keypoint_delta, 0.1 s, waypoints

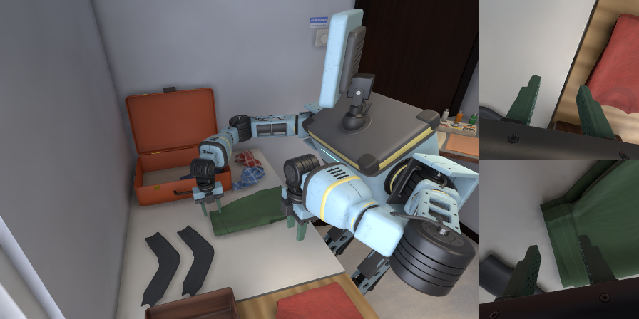R -134 720 832, 8 100 2, 97 -9 25, 46. L 142 577 576, -1 100 1, 33 1 -94, 44. Base. Camera 773, -2 50 86, 100 3 0

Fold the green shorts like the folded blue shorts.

R503502500498500500498500500 L501500501500500499499500499 B500500500
